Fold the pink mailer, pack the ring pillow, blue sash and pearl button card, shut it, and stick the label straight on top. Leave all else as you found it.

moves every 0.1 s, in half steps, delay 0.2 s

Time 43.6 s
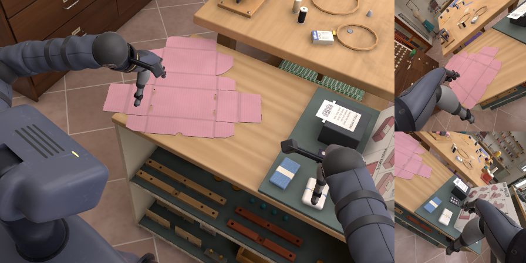C551 R576696376500600500547500588096t515488623i521606624m504606625r487607622l472604602e563633275 L474692440500600500453500412096t515512623i521394624m504394625r487393622l472396602e387670433

hold
R500494500 L500494500
R500482500e500482500 L500482500e500482500
R500466500e500464500 L500466500e500466500
R499454499e500456500 L499454499e500456500
R499448499e499456499 L499448499e501452499
R500450500e499456499 L500450500e503454500
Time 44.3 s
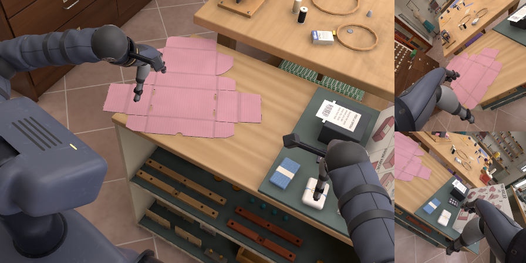C551 R576689376500600500547500588096t515488623i521606624m504606625r487607622l472604602e563626275 L474685440500600500453500412096t515512623i521394624m504394625r487393622l472396602e388664433

R500456500e500458500 L500456500e500458500
R500458500e500458500 L500460500e500458500
R500460500e500458500 L500460500e500458500
R500466500e501460501 L500464500e499462501
R500478500e503466503 L500478500e497472500
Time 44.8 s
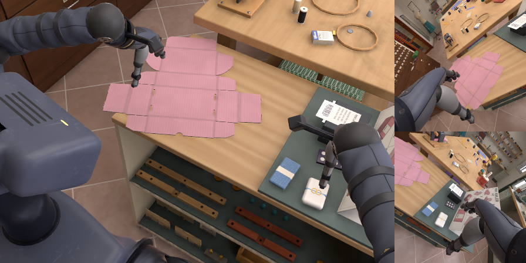C551 R576678376500600500547500588096t515488623i521606624m504606625r487607622l472604602e563617275 L474674440500600500453500412096t515512623i521394624m504394625r487393622l472396602e388654433

hold
L500500500
hold
hold
hold
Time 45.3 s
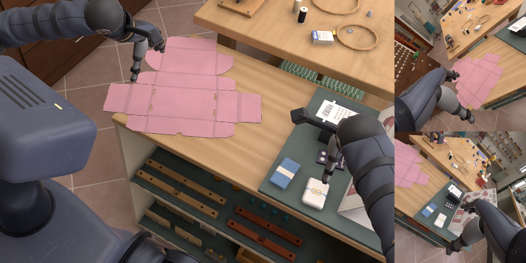C551 R576674376500600500547500588096t515488623i521606624m504606625r487607622l472604602e563610275 L474670440500600500453500412096t515512623i521394624m504394625r487393622l472396602e387649433

B500500503
B500500513
B500500529
R497498503 L496500501 B500500545
R494498505 L493500504 B500500557
B500500565
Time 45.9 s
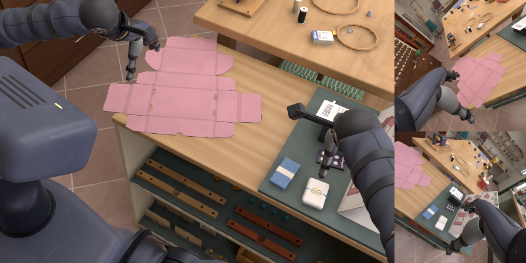C551 R572674384500600500542500591096t515488623i521606624m504606625r487607622l472604602e565610285 L467670442500600500458500409096t515512623i521394624m504394625r487393622l472396602e378648429

B500500568
B500500567
B500500561
B500500551
B500500537
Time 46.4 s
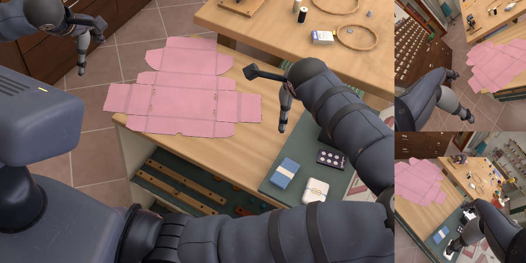C551 R552674412500600500521500598096t515488623i521606624m504606625r487607622l472604602e567610311 L436670445500600500479500402096t515512623i521394624m504394625r487393622l472396602e355648414

B500500521
R503500497 L504498499 B503500507
R504500496 L506498497 B514500500
B529500499
B542500499
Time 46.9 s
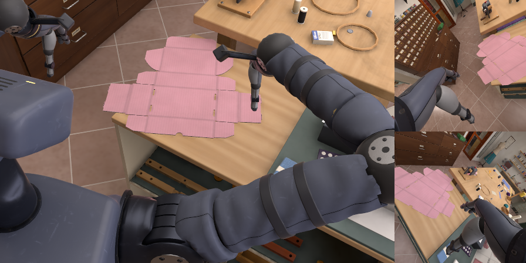C551 R538674425500600500509500600096t515488623i521606624m504606625r487607622l472604602e566610327 L420670444500600500491500400096t515512623i521394624m504394625r487393622l472396602e343648404

B551500500
R500504508 B556500500
B554500500
R502498496 L502498496 B545500500
B533500500
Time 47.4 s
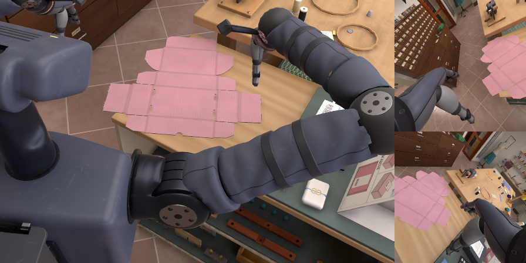C551 R541674451500600500509500600096t515488623i521606624m504606625r487607622l472604602e569610355 L423670471500600500491500400096t515512623i521394624m504394625r487393622l472396602e346648433

B518500500
B505500496
B499500484
B499500468
R504500499 B500500453
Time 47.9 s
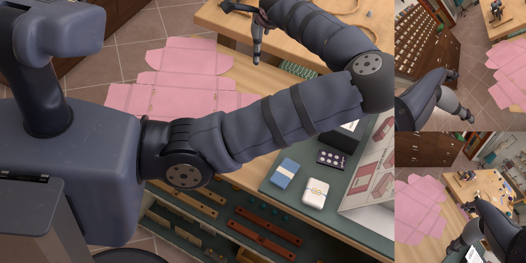C551 R543674462500600500510500600096t515488623i521606624m504606625r487607622l472604602e570610362 L425670483500600500490500400096t515512623i521394624m504394625r487393622l472396602e348648443

R507504502 L507502505 B500500442
B500500434
B500500430
B500500430
B500500434
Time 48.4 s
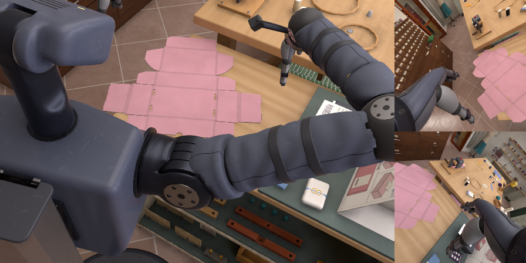C551 R565674438500600500529500596096t515488623i521606624m504606625r487607622l472604602e570611333 L453670483500600500470500404096t515512623i521394624m504394625r487393622l472396602e372648462

B500500441
B500500452
L499500501 B500500466
B500500482
R497498503 L496500501
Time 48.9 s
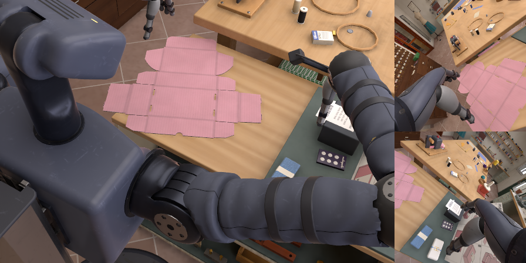C551 R581674411500600500549500587096t515488623i521606624m504606625r487607622l472604602e566611310 L481670477500600500451500413096t515512623i521394624m504394625r487393622l472396602e394648472

R497500506
L497500503
hold
hold
hold
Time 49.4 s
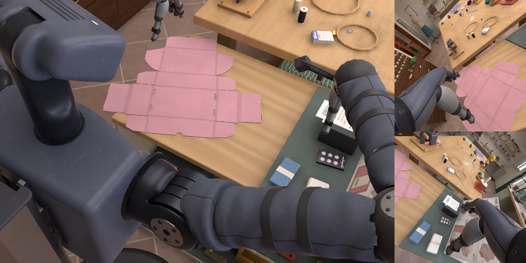C551 R582674407500600500551500586096t515488623i521606624m504606625r487607622l472604602e564611307 L484670476500600500449500414096t515512623i521394624m504394625r487393622l472396602e397648474

hold
R499498501
hold
hold
R480534493521494511500t500508501i500492501m500492500r500492500l500494503 L488520508500496500500t500492501i500508501m500508500r500508500l500506503
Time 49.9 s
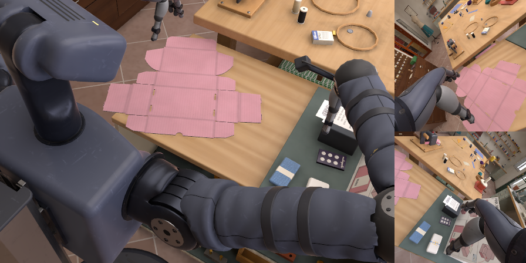C551 R582674407500600500551500586096t515488623i521606624m504606625r487607622l472604602e564610307 L484670476500600500449500414096t515512623i521394624m504394625r487393622l472396602e397648474

R461568490542486519500t500512501i500488501m500488500r500488500l500491505e528628418 L475540514499492501500t500489501i500512501m500512500r500512500l500509505
R452574492547484522500t500512501i500487501m500488500r500488500e516624423 L475546514499490501500t500488501i500513501m500512500r500512500
R453566499543484520500t500512500i500489500m500488500r500488500l501494503e501570453 L478540512499492501500t500488500i500511500m500512500r500512500l501506503
R456562505539486519500t500512500i500488500m500488500r500488500l501492503e497536476 L477540516497492500500t500488500i500512500m500512500r500512500l501508503
R457564518533486516500t500513500i500489500m500488500r500488500l501490502 L472546520497490500500t500487500i500511500m500512500r500512500l501510502
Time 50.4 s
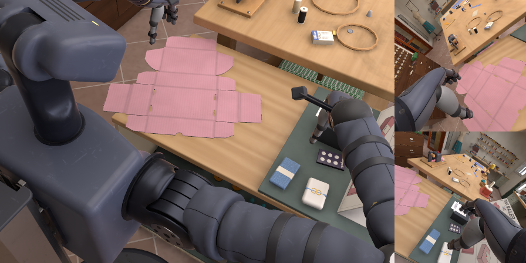C551 R574686406486595527544482588079t515500624i521593626m504594625r488594622l472596607e567632292 L480677479499600499453499412079t515500624i521407626m504406625r488405622l472404607e392653473

R457566533525486512500t500512500i500489500m500488500r500488500l500489501 L469552520499490501500t500487500i500511500m500512500r500512500l500511501
R464560555508488503500t500503500i500499500m500499500r500494500l500492500 L471554519499490501500t500499500i500500499m500501500r500506500l500508500
R473552571492492494500t501517498i500491499m500496499r500495500l500493500 L472554520497488500500t500489499i500506499m500503499r500506500l499507500
R475542585483492491500t500502500i500496500m500495500r500496500l500495500e517682587 L469554520497488500500t500499500i500504500m500504500l500503500
R475538594482492489500t500503500m500495500r500497500l500496500e506652616 L468554521499490501500t500497500i500505500m500505500r500503500l500504500
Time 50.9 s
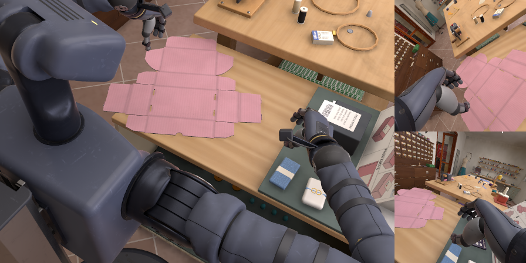C551 R563701415473586544536467587049t515515624i521579626m504579625r488578622l473582609e572651294 L473689483499600497461497408049t515485624i521421625m504421625r488421622l473418609e385658472

R473536598481490488500t500498500m500499500e500612630 L468554521499490501500t500499500m500504500
R474538597481492488500t501515497i500492498m500498499 L469554520497488500500t501486497i500506499m500502499
R474538597484492488500t500499500i500499500m500499500 L469554520497488500500t500499500i500501500m500501500
R474536597484492488500i500501500 L469554520499490501500t500490499i500506500m500504500
R476536595482492486500 L468554518499490501500t499506502i500497501m500500501
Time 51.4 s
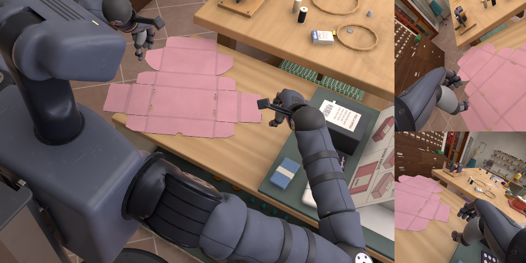C551 R557713439479594527526479594037t516523624i521573625m504576625r488575622l473577609e573688325 L465704489499600495471495404038t515479624i521426625m504425625r488425622l473423609e378664469

R476538595482492486500 L469554520497488500500e476512489
R476540595482492489500 L469554520497488500500e481508491
R476540595482492489500 L469552520499490501500t500503500
R477540594484492488500 L469552520499490501500
R477538594484492488500 L468554518499488501500
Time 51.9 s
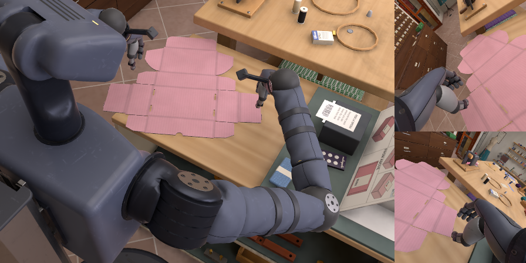C551 R551723465487599508517494598040t515519624i521574625m504575625r488575622l473577609e566694359 L457719494499600492481492402038t515479625i521426626m504426625r488425622l473423609e371668466

R477540594484492488500 L468552518497488500500
R478538588485492489500 L472548517497490500500
R486524556492496494500 L483532511
hold
L501498499
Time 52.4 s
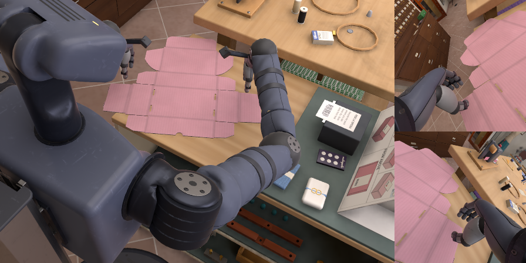C551 R545734490498599490508510599040t515519624i521574625m504575625r488575622l473577609e548687391 L449733499499599490491490401040t515480625i521426626m504425626r488425622l473423609e367673464

hold
R503502500501500499500
hold
hold
L500500500
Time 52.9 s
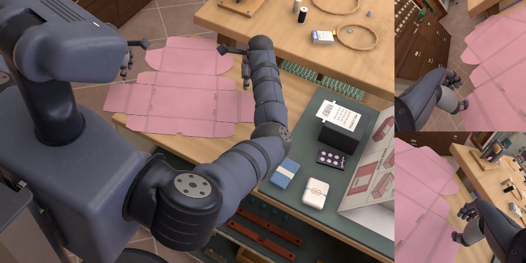C551 R545735492499599490508510599040t515519624i521574625m504575625r488575622l473577609e546686393 L448735500499599490492490401040t515480625i521426626m504425626r488425622l473423609e367673463

hold
hold
hold
R497530500 L501528499
R496556498 L503554497
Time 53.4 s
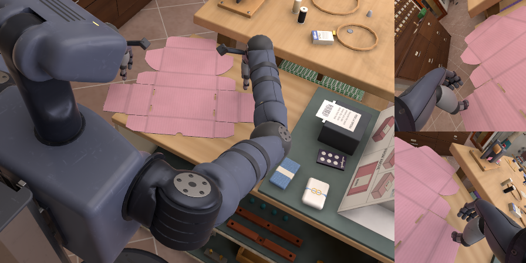C551 R545735492499599490508510599040t515519624i521574625m504575625r488575622l473577609e546686393 L448735500499599490492490401040t515480625i521426626m504425626r488425622l473423609e367673463

R496550498 L503548497
R496526498 L501526499
R497514497 L502516496
R499510496 L502512496
R499508499 L501506499
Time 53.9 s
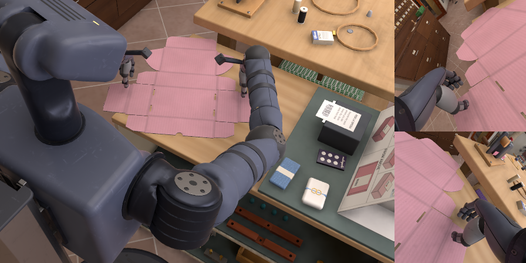C551 R544744492499599490508510599040t515519624i521574625m504575625r488575622l473577609e544690393 L449744500499599489492489401040t515480625i521426626m504425626r488425622l473423609e369677463

R500504500
hold
hold
hold
hold
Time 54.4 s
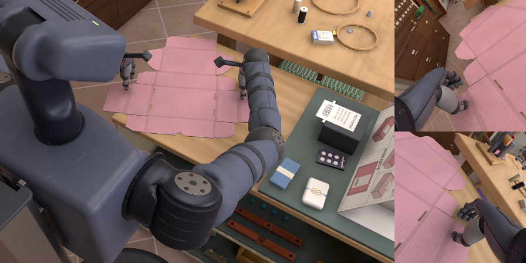C551 R544746492499599490508510599040t515519624i521574625m504575625r488575622l473577609e543690393 L449746499499599490492490401040t515480625i521426626m504425626r488425622l473423609e369678463

L501500499
hold
L500498497
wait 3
R500504500 L500504500
R500506500 L500508500
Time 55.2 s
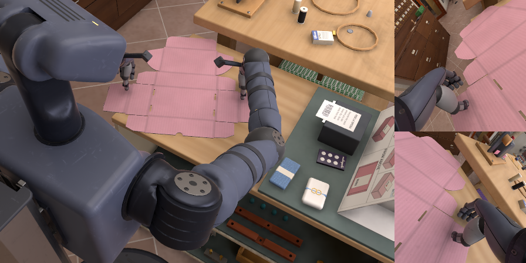C551 R544746492499599490508510599040t515519624i521574625m504575625r488575622l473577609e543690393 L449745499499599490492490401040t515480625i521426626m504425626r488425622l473423609e369678463

R499506499
hold
hold
R493504493i500501500 L506498492e507494505
R487502485 L511498485
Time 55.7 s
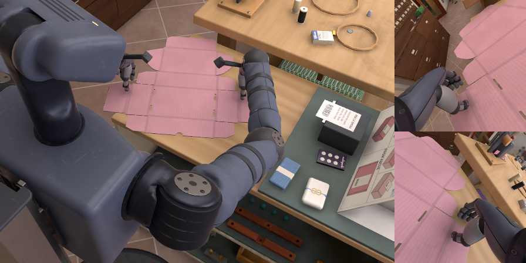C551 R544746492499600490508510599040t515519624i521574625m504575625r488575622l473577609e543691393 L449746499499599490492490401040t515480625i521426626m504425626r488425622l473423609e369678463

R484500479 L512496481
R487500477 L514496482
R500500462499508501500e530512465 L520496490500508500500
R514500444499518501500i501500501e543516447 L528498498500518500500
R523500433500522500500 L534500499500522500500
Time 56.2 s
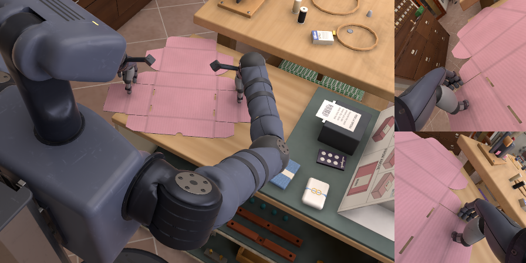C551 R541746486499599490510510599041t515519624i521575625m504575625r488575622l473577609e548694387 L452746495499599490489490401040t515480625i521426626m504425626r488425622l473423609e371678464

R521500432500522500500 L535500500500522500500
R519502431499522501500i500498500 L535500500500522500500
R517502433499522501500 L535500500500522500500
R516504434497522500500 L537500499500522500500i501500500
R514504436497522500500i500498499 L538500497500522500500
